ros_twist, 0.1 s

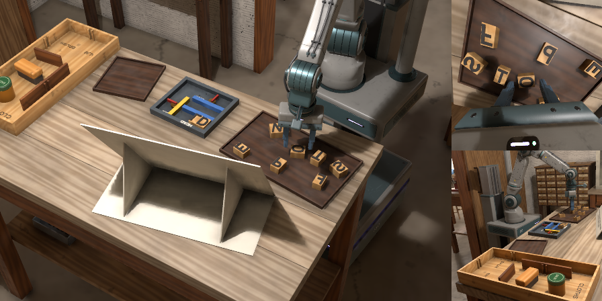R 487 126 49, 0 0 -100, 51 -86 0, 54. Camera 1511 743 1224, -54 -45 -71, -63 77 -2

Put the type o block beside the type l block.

twist: {linear: {x: 0.000, y: 0.000, z: -0.030}, angular: {x: 0.00, y: 0.00, z: 0.00}}
gripper: {position: 0.054}
